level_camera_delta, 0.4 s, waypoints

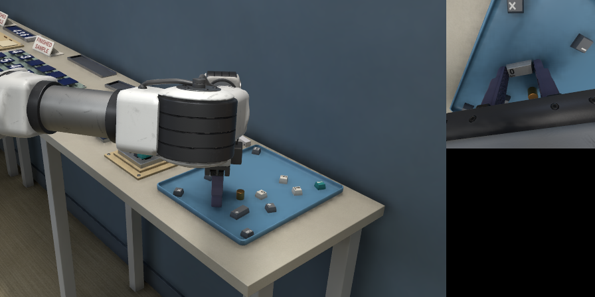R 7 576 939, 0 100 0, 4 0 100, 40. Base. Camera 593, 1 45 89, 100 -3 0

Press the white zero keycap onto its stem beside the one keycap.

R500499500500500500492 B500500500
